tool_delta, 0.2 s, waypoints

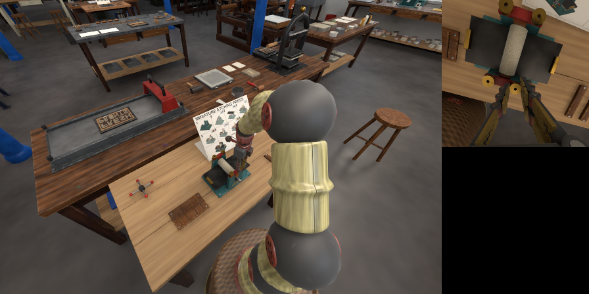R 102 745 523, 0 100 0, 53 0 85, 23. Base. Head -29 48. Camera 898, 0 75 66, 100 0 0

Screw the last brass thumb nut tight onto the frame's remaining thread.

R500500500500500501510 B500499501
